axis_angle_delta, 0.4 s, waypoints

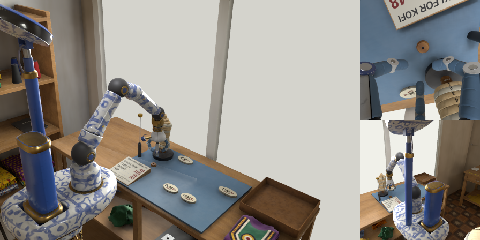R 533 -21 945, 1 0 -100, 77 64 0, 48, tips 0 -32 136, 28 16 134, -28 16 134. Base. Camera -711 -1166 1960, 71 56 -43, 64 -77 4

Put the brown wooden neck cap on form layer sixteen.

position: -0.8 0.6 -1.7; rotation: 0.18 0.07 -0.98 1.4; gripper: 4.1; thumb: 0.0 0.2 -0.1; index: -0.5 -0.3 -0.4; middle: 0.5 -0.3 -0.4
base: 0.0 0.0 0.0
